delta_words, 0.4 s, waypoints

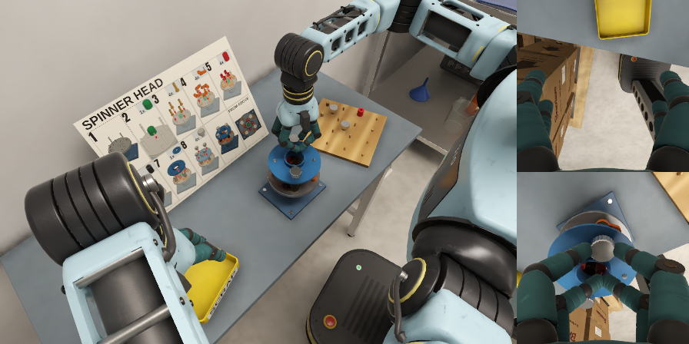R 60 577 473, 2 100 -8, 96 0 27, 18, tips 19 -17 130, 19 17 131, -19 5 126, -19 -6 126. L -127 423 110, 0 100 0, 57 0 82, 112, tips 19 66 131, 19 -66 131, -19 -66 131, -19 66 131. Base. Camera 739, -4 82 56, 100 5 0

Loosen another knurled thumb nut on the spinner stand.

R left 12 up 3 away 9 cw 56 open 8t500497500i500504500m500503500r500497500 L right 0 tipaway 0 B500500500
